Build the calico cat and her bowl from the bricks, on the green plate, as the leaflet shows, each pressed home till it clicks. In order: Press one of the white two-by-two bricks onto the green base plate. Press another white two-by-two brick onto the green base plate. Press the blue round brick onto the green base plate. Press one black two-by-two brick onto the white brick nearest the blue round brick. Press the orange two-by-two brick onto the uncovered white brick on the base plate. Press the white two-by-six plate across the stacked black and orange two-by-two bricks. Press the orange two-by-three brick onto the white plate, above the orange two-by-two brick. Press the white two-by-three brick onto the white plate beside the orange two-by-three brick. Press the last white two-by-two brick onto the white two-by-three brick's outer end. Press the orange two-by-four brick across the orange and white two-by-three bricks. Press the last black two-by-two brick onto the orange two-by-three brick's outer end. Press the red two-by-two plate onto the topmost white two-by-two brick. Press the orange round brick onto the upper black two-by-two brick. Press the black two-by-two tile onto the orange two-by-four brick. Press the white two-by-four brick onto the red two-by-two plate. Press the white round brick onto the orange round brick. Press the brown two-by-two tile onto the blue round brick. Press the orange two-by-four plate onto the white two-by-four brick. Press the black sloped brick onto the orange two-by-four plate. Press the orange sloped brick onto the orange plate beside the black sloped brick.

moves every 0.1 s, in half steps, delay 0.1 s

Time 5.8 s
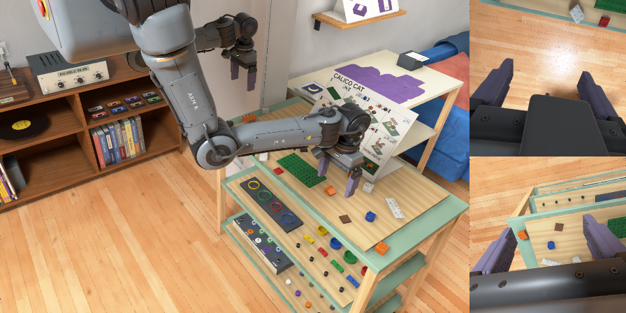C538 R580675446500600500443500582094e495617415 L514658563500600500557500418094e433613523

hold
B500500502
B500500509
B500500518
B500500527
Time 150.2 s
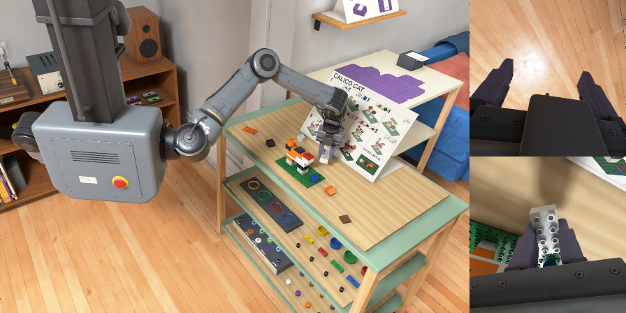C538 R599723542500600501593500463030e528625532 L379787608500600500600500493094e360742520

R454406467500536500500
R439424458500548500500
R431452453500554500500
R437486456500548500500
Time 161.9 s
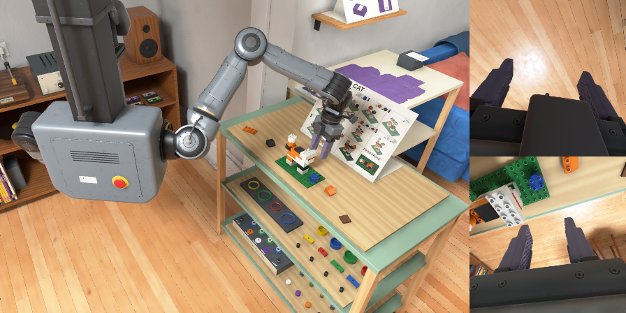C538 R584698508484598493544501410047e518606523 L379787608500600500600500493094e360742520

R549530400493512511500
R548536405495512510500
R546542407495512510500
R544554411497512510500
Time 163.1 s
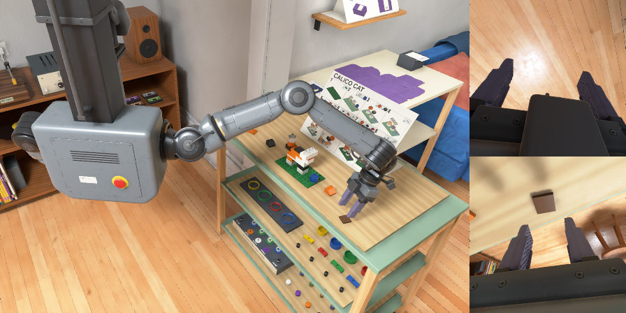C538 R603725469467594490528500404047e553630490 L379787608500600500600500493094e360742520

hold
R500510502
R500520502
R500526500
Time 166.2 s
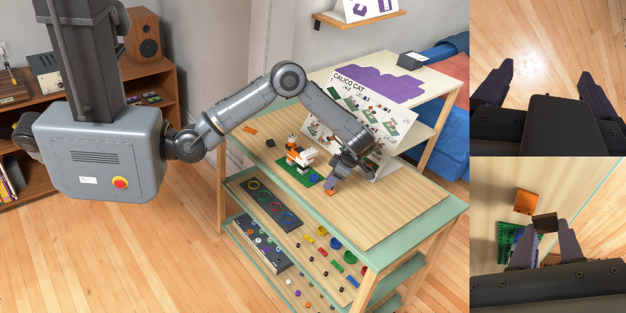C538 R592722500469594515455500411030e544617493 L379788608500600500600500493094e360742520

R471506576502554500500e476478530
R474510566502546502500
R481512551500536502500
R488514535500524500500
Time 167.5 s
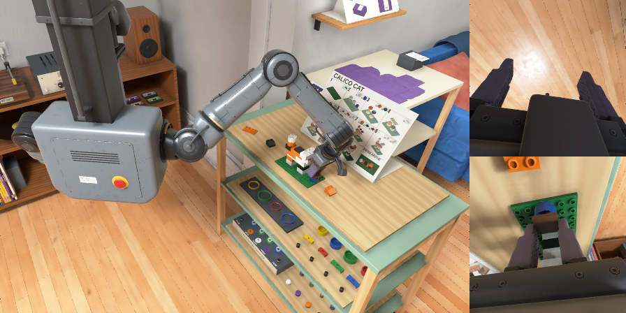C538 R584728519479594528419499441030e539612501 L379787608500600500600500493094e360742520

R498510500
R496514498
R496518498
R494518498
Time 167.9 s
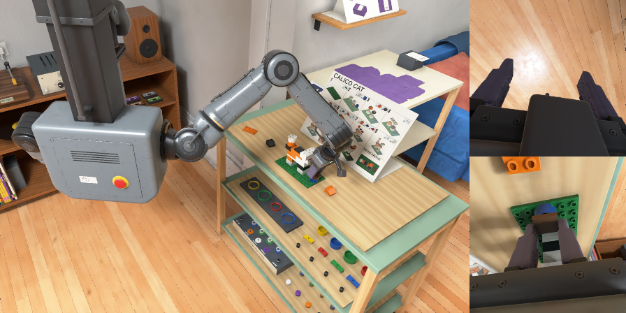C538 R584729519480594528419500441030e539613502 L379787608500600500600500493094e360742520

hold
hold
hold
R496508498500500502514
R498500500
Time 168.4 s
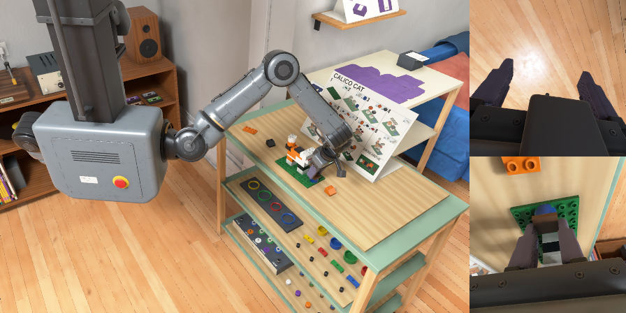C538 R584729519480594528419501441030e539613502 L379788608500600500600500493094e360742520

R500500500498500500500
hold
hold
hold
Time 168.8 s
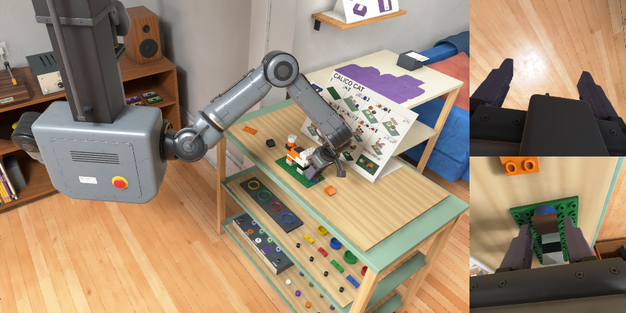C538 R584729519480594527419500441044e539613502 L378787608500600500600500493094e360742520

hold
hold
R498478500
R500454500
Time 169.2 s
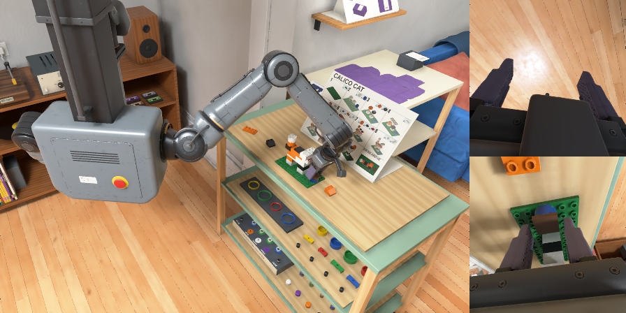C538 R584729519480594527419500441044e539613502 L379787608500600500600500493094e360742520

R502428500e470470506
R498408504e463466515
R485400521498498500500e449458514
R471406540498494498500
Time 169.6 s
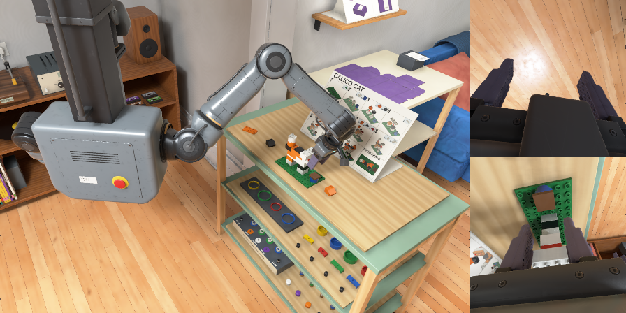C538 R584714520480594527419500441044e532606503 L379787608500600500600500493094e360742520

R454430563494492496500
R442456584492488495500
R434478595491486493500
R432492597491488493500
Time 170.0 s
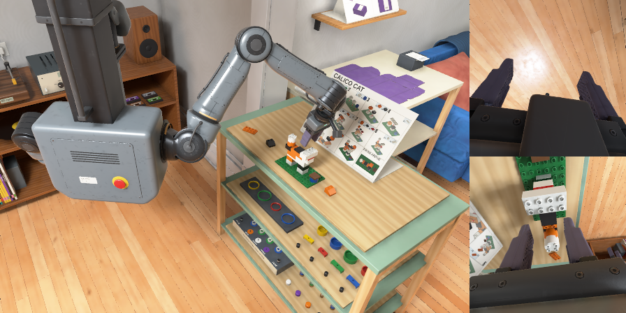C538 R575698533482596522423500436044e517597510 L379788608500600500600500493094e360742520

R432504595491488493500
R432512593491488493500
R434518593491488493500
R434522595493486492500
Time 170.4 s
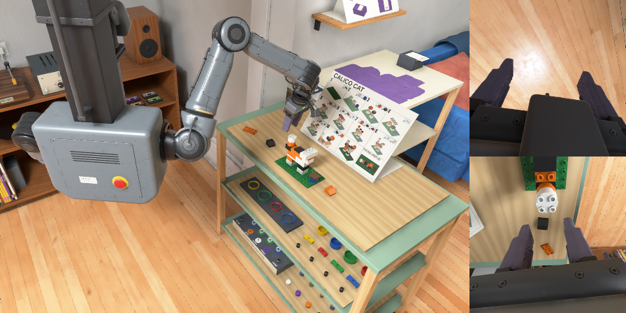C538 R559698554486598514430500429044e501597523 L379787608500600500600500493094e360742520

R434526595493486492500
R436532593493488490500
R436538591493488490500
R436544589493488492500e455542551
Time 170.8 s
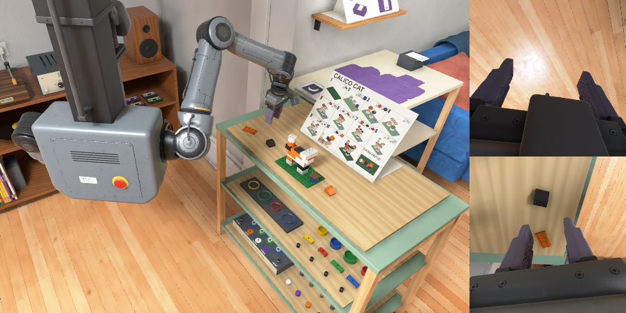C538 R545704575491599507437500422044e489602534 L379787608500600500600500493094e360742520

R440550586495490492500e448562564
R445556580495490492500e446574566
R454560563496490494500e459570551
R467556546498494496500
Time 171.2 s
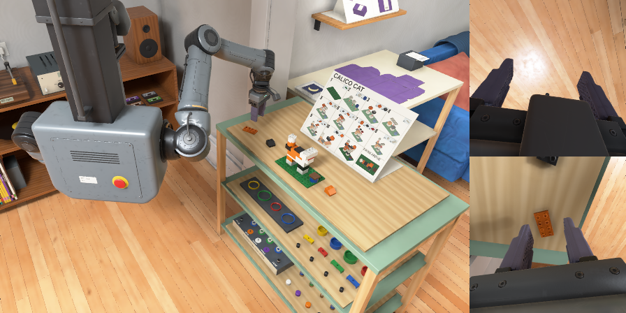C538 R531715594497600501444500417044e478615547 L379787608500600500600500493094e360742520

R484544525500498496500
R495530510500498498500
R498516504
hold
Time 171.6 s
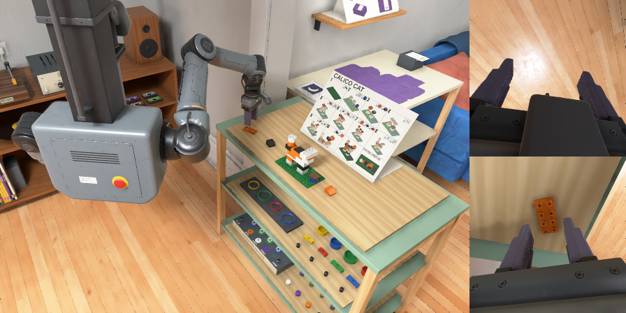C538 R526725601500600499447500415044e475624552 L379787608500600500600500493094e360742520

hold
hold
hold
R500508500
R500520500
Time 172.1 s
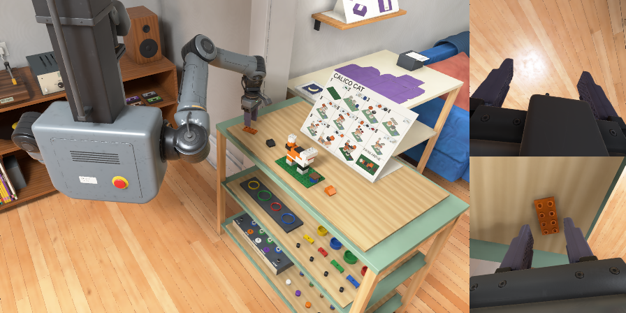C538 R526726601500600500447500415044e476624552 L379787608500600500600500493094e360742520

R500528498
R500530500e495524512
R500530500e493528515
R500526500e493524511
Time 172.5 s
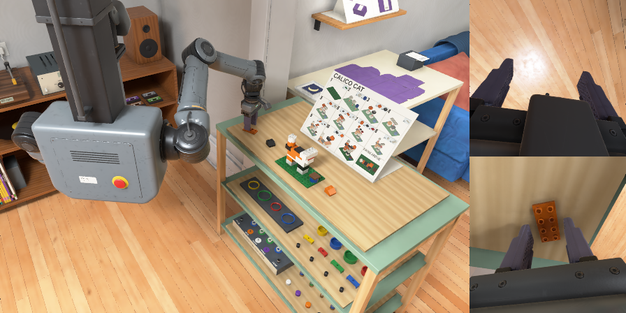C538 R526732601500600500447500415044e475628554 L379787608500600500600500493094e360742520

R500520500
R500514500
R502506500
hold
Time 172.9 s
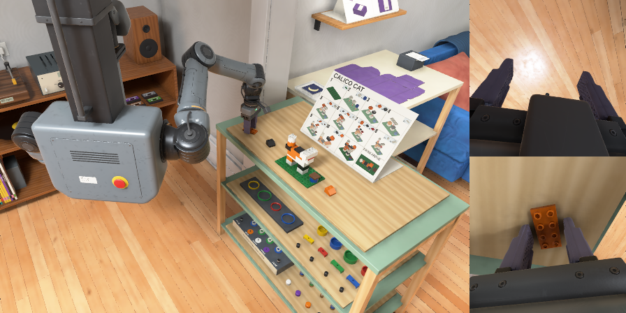C538 R526736601500600500447500415044e475632556 L379787608500600500600500493094e360742520

R500500500
R500500500500500500474
R500502500
hold
hold
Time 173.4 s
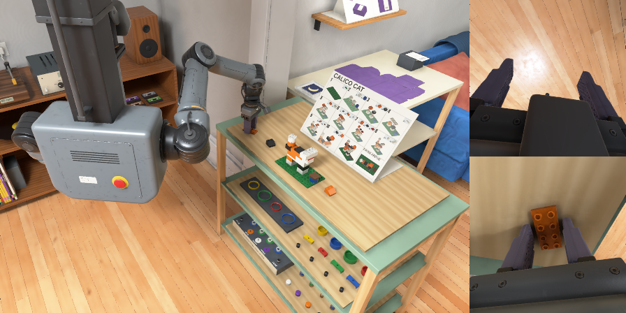C538 R526736601500600500447500415035e475632556 L379787608500600500600500493094e360742520

hold
hold
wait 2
R500478498
R502454496500498500500
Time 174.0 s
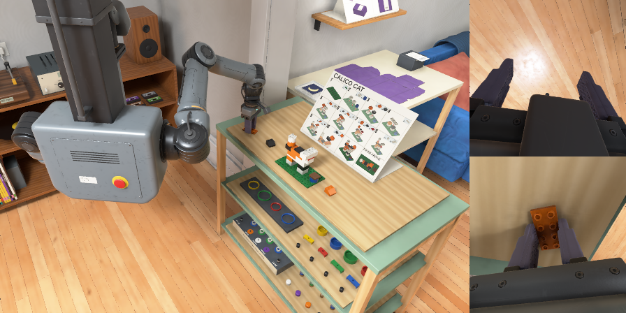C538 R526736601500600500447500415030e475632556 L379787608500600500600500493094e360742520

R509428487500494500500
R518412475500488500500
R533406456500480500500
R544412437500470500500
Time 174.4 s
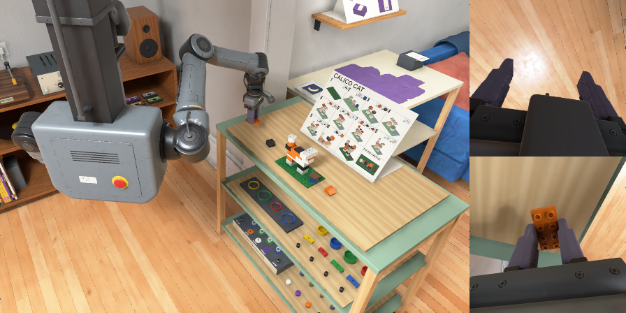C538 R529719597500600500453500412030e473624552 L378787608500600500600500493094e360742520

R555426422500464500500
R560440414498460500500
R564454407498458500500
R568464403498456500500
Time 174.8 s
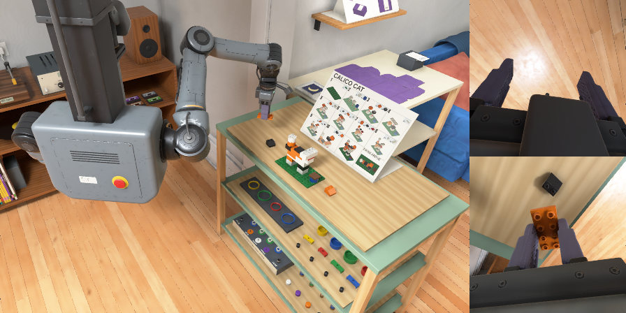C538 R542703579500600500480500402030e475615547 L379787608500600500600500493094e360742520

R569476401498454500500e541486487
R571484401500454500500e549478479
R571490401500454500500e553488484
R571496399500452500500e558504492
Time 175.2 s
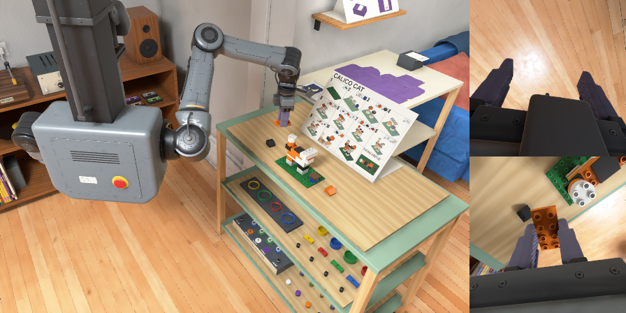C538 R557698557500600501514501401030e483611544 L379787608500600500600500493094e360742520

R571506401500452500500e564512494
R570512403498454498500e567500479
R558518416498460498500e561498478
R546524435500470500500
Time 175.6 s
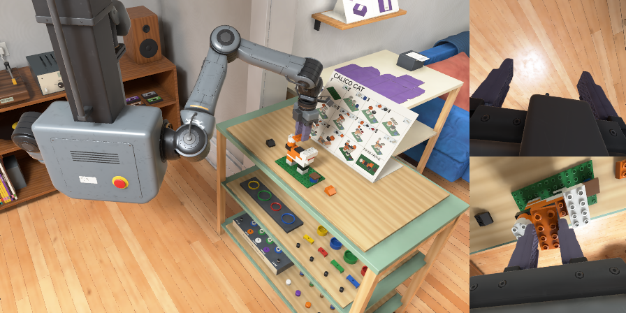C538 R573700535500600500548500412030e498612541 L379787608500600500600500493094e360742520

R529526460500482500500
R513522481500490498500
R504514494
hold
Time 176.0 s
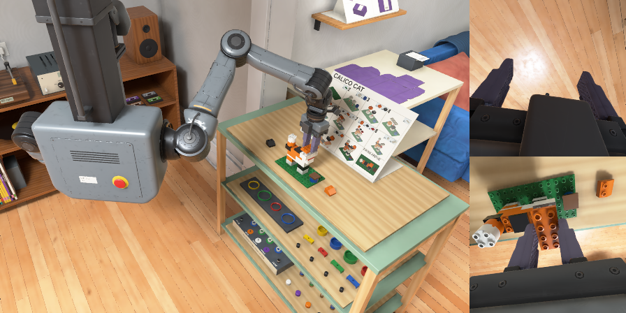C538 R578705527500600500559500419030e506614539 L379787608500600500600500493094e360742520

hold
hold
R500506500
R498512500
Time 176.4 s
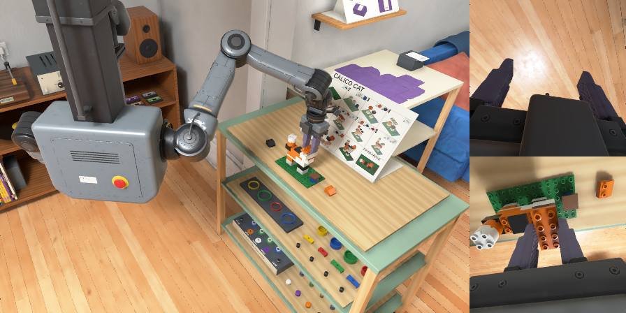C538 R579705527500600500559500419030e507615540 L379787608500600500600500493094e360742520

R498512500
R498508500
R498510500
R496514500
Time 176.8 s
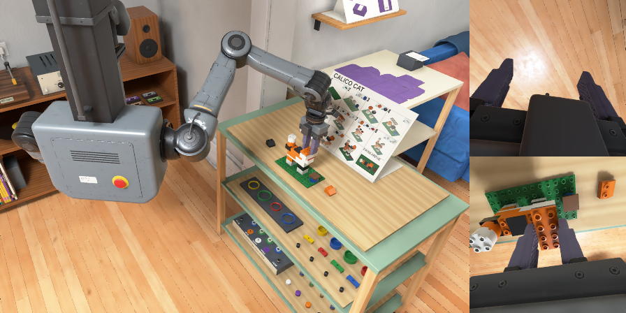C538 R578707527501600500559500419030e507616540 L379787608500600500600500493094e360742520

R494520500
R492524501500500502500
R492526501
R490528499
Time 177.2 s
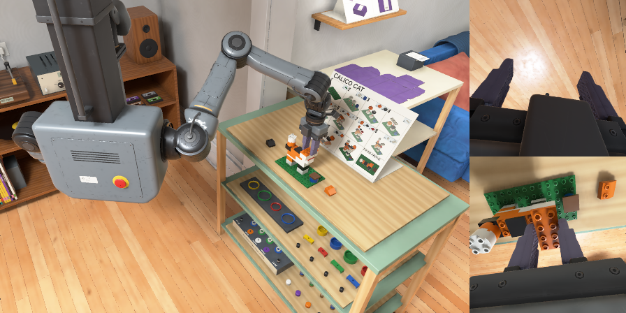C538 R578708527501600500559500419030e507616541 L379788608500600500600500493094e360742520

hold
hold
hold
R494514500500500502514
R498502500
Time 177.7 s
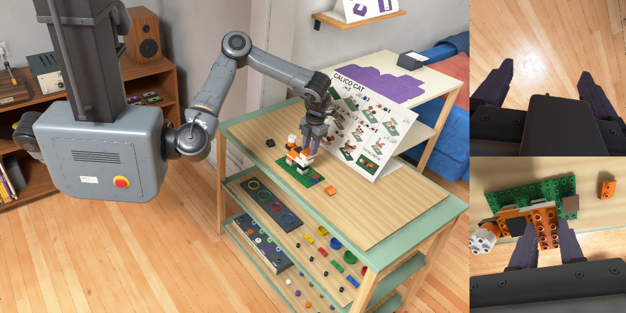C538 R578708527501600500559500419030e507617541 L379788608500600500600500493094e360742520

R500500500
hold
hold
hold
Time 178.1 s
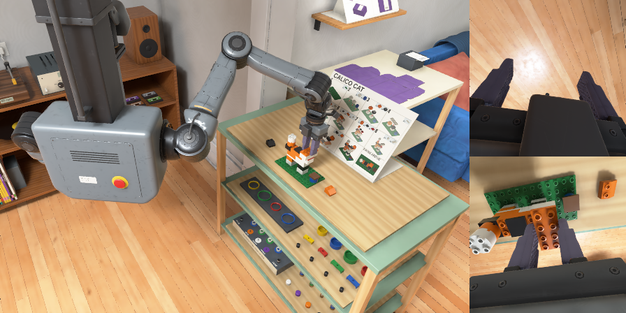C538 R578708527500600500559500419030e507616540 L378787608500600500600500493094e360742520

hold
hold
hold
hold
R498480502500498500500
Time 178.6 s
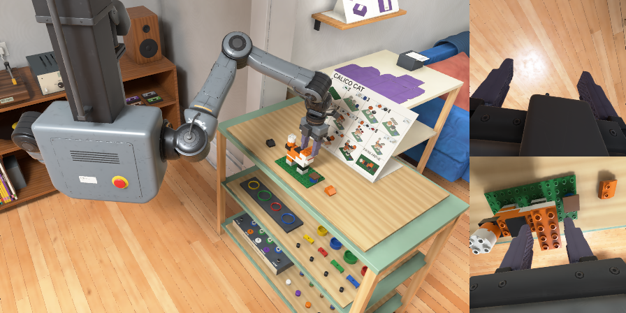C538 R578708527500600500559500419044e508616540 L379787608500600500600500493094e360742520

R493458509500492500500
R482452529500476500500
R469454550500460500500e456476499
R460468563500450500500e450480501
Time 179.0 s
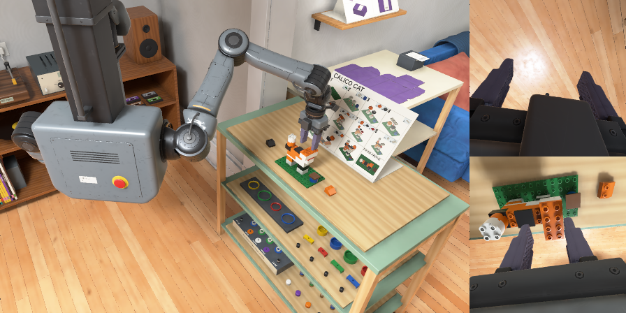C538 R576700530500600500566500425044e504613540 L379787608500600500600500493094e360742520

R457484569500444500500e452482501
R455498571500442500500e457492509
R457508569500442500500e461508519
R457518569500442500500
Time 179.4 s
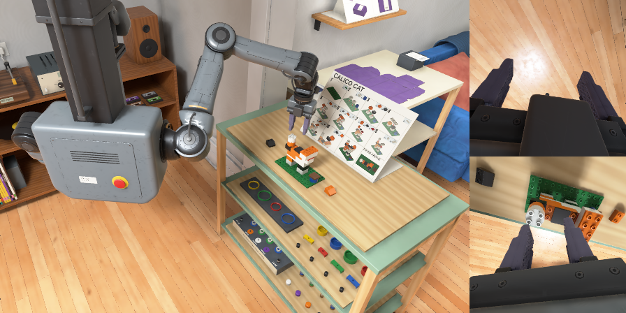C538 R567696545500600500591500458044e493610541 L379787608500600500600500493094e360742520

R455524571500442500500e467516518
R455536571500442502500e471512514
R457546569500444500500e473524522
R458562567500446500500e474542534
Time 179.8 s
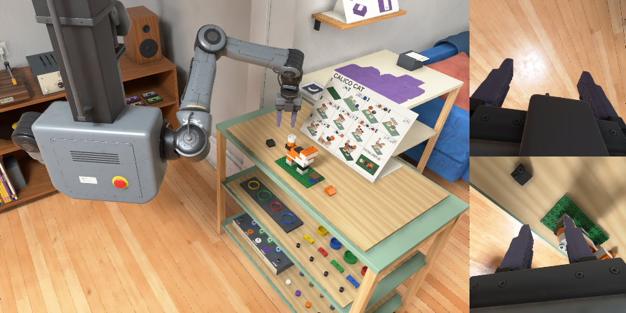C538 R557702561500600500600500502044e485613545 L378787608500600500600500493094e360742520

R460578563500450500500e480552535
R471580544502462500500
R484572525502478500500
R493554511500490500500
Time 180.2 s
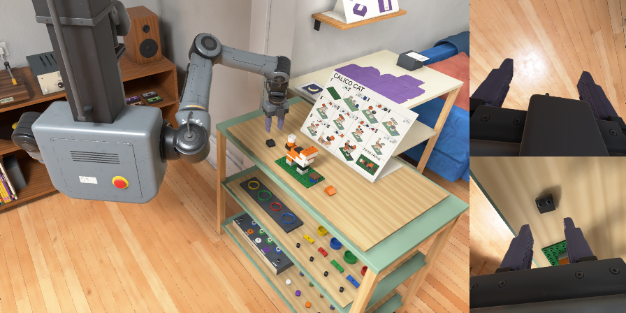C538 R549717574500600500592500538044e481624552 L378787608500600500600500493094e360742520

R498534504
R500516502
hold
hold
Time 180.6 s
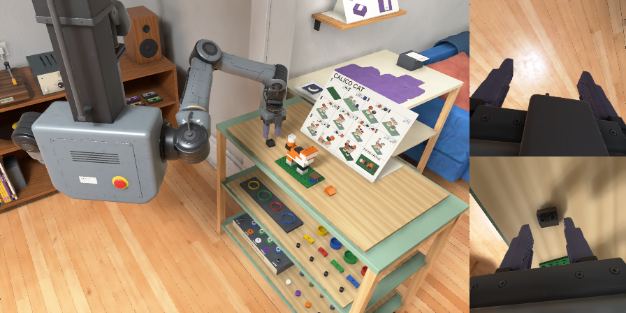C538 R548726575500600499591500542044e481629555 L379787608500600500600500493094e360742520

hold
hold
R500512500500498500500
R502526500
R502534500
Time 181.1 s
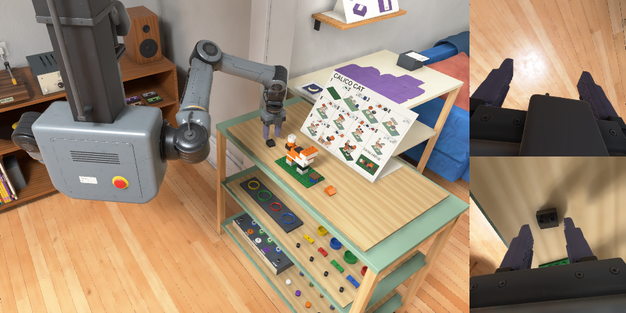C538 R548728575500600500590500543044e481630555 L379787608500600500600500493094e360742520

R500534500
R500528500
R500520500
R500510500
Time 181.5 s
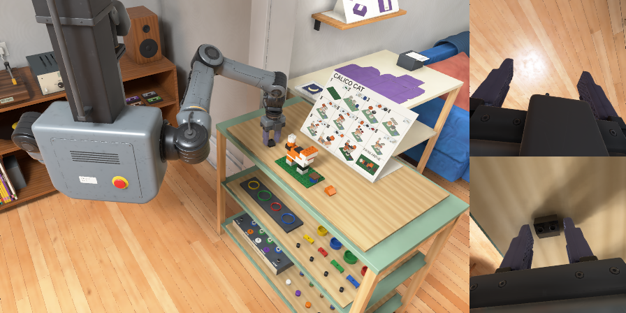C538 R548734575500600499590500543044e482634557 L379787608500600500600500493094e360742520

hold
hold
R500500500500498500474
hold
R500502500
